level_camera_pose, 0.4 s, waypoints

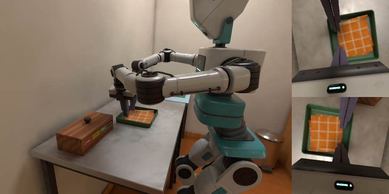R -67 362 888, -9 95 -30, -96 0 29, 2. L -93 362 800, 10 95 30, 95 -1 -30, 2. Base. Camera 396, 1 31 95, 100 -4 0
R483591472491595470404500529002 L477591450510595530595499470002 B500500500

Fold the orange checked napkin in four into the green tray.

R483591472491595471405500530004 L476591450509595530595500470004
